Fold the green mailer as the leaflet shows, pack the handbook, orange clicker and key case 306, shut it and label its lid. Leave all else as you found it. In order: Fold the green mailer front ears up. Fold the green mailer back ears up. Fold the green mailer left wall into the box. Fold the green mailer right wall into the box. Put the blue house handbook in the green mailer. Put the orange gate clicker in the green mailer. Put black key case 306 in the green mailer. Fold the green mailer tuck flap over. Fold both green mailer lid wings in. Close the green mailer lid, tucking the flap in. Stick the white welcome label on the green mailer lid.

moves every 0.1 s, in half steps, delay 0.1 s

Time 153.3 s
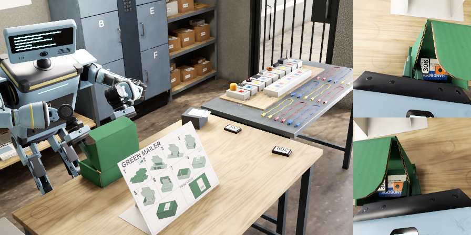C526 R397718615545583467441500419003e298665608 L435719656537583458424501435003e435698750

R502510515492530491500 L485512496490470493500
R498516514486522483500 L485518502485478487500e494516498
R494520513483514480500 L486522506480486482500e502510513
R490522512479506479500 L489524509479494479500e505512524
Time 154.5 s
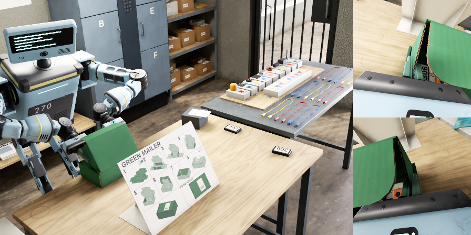C526 R393726621564546439430502428003e300675609 L429728659565546439433498426003e439684751

R498508501488494497500e557392535 L503510505499506489500e466378438
R497504497e535430525 L507506506502504494500e476426466
R499500498e508472509
Re503492503 L504502501502498499500
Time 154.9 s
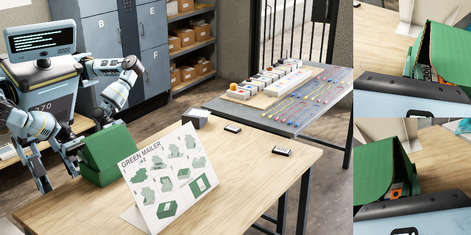C526 R392728621568541439433500426003e309660614 L429730660565540436430500429002e434661741

hold
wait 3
R502498499
hold
hold
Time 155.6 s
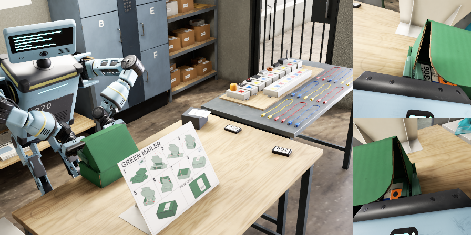C526 R392728621568541439433500426002e309659614 L429730660566540436430500429003e434661741

hold
R500500500500500500534
hold
hold
hold
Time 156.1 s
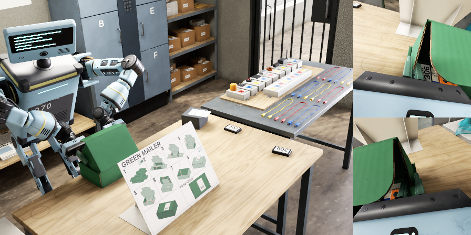C526 R392728621568541439433500426020e309659614 L429730660566540436430501428003e434661741

hold
hold
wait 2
R491496508
R464480531500500500503
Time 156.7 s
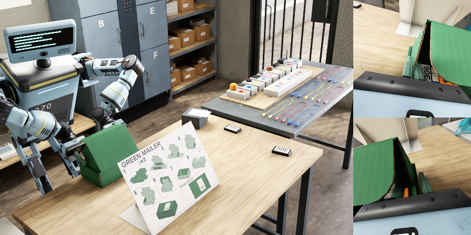C526 R392728621568541439433500426036e309659614 L429730660566540436430501428003e434661741

R439464547499500502505e478470496
R428458540499498504500e466458494
R427458516500494508505
R433458481503488520500e391462475
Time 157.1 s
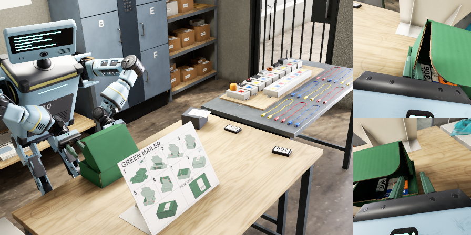C526 R381721629568542439434498425041e304653613 L429730660566540436430501428003e434661741

R446458462501480532504e367464476
R478452469499470546500e401438505
R506448485497466555503e453408532
R525452499497464555500e494404548
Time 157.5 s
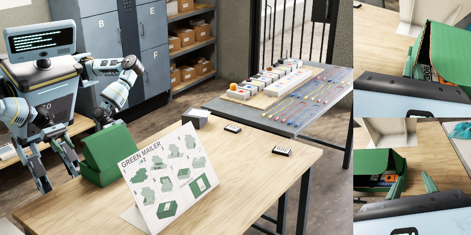C526 R370712623564557449448484416050e281643610 L429730660566540436430501428003e434661741

R534462506500462552504
R537468511501460548500e530456534
R539476515502460544500e536498506
R541484518504460543503e547532489
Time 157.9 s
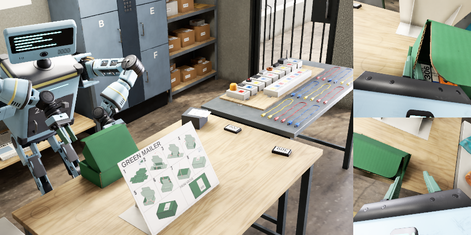C526 R377703624550578463483467407057e283627620 L429730660566540436430501428003e434661741

R548488522506456545500e564548487
R552490528507450548500e583542501
R558492531511444547500e596530519
R561494528514442544500
